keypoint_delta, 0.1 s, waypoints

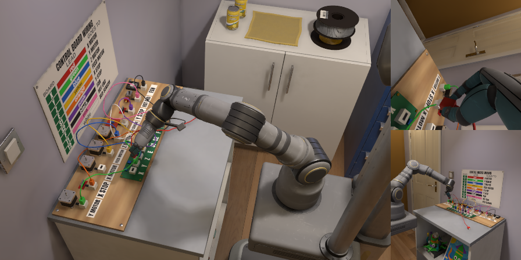R -192 965 790, -48 88 5, -42 -18 -89, 5, tips 13 26 104, 13 51 106, 5 38 53. Base. Camera 1960, 0 74 68, 100 0 0

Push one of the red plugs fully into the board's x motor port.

R497518501480488507488493515t501513496i502491497m500500501 B500501500
